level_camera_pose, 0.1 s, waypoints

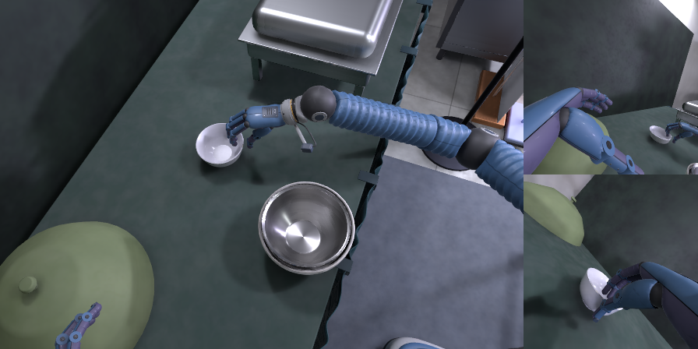R -99 844 546, -52 86 -1, -86 -52 -2, 31, tips 15 19 145, 23 65 142, 6 65 142, -10 63 138. L -231 594 40, 27 50 82, 83 31 -46, 116, tips 15 27 139, 23 -111 142, 6 -111 142, -11 -111 137. Camera 1702, -5 88 47, 100 6 0
R475711386448586499414448498031t500500500i500500500m500500500r500500500 L442649260527550582583531454116t500500500i500500500m500500500r500500500

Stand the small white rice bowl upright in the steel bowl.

R475713387448586499415448498026t500503500i500497501m500496500r500496500 L442648260527550582583531454116
